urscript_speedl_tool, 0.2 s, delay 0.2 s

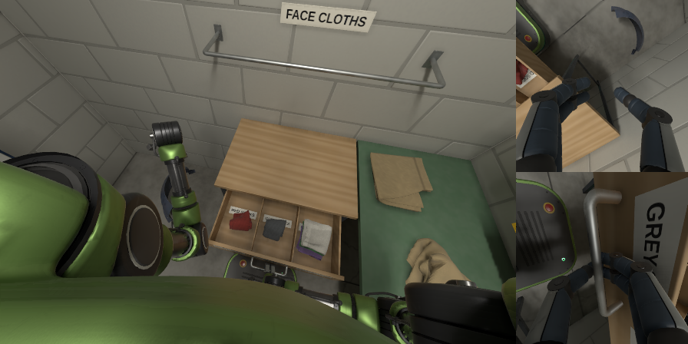R 47 939 37, 4 81 58, 20 -57 79, 0, tips 0 -7 145, 12 0 143, -12 -1 143. L -341 635 469, -10 99 14, -59 -17 79, 34, tips 0 26 146, 12 -25 147, -12 -25 147. Base. Head 14 60. Camera 1638, 0 87 50, 100 0 0

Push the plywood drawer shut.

speedl(in_tool([-0.008, 0.074, 0.053, -0.13, 0.01, -0.01]), a=5) # right
rq_move(255) # right
set_thumb([0.000, 0.000, 0.000]) # right
set_index([0.000, 0.000, 0.000]) # right
set_middle([0.000, 0.002, 0.005]) # right
speedl(in_tool([0.000, 0.000, 0.000, 0.00, 0.00, 0.00]), a=5) # left
rq_move(186) # left
set_thumb([0.000, 0.000, 0.000]) # left
set_index([0.000, 0.000, 0.000]) # left
set_middle([0.000, 0.000, 0.000]) # left
set_base([0.000, 0.000, 0.00])
set_head([0.00, 0.00])
